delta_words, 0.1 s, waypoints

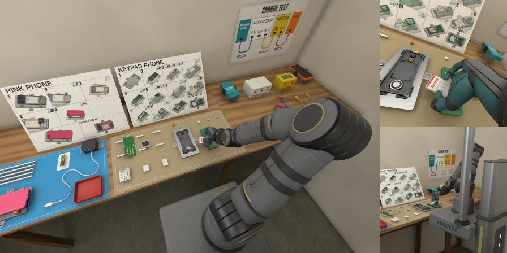R 68 656 441, -38 93 0, 1 1 100, 18, tips 14 18 91, 14 59 92, 6 38 53. Base. Camera 692, 0 78 62, 100 0 0

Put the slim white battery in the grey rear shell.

R left 24 up 2 away 22 tipaway 1 cw 17 close 15t500504498i500496499m500500501 B500500500
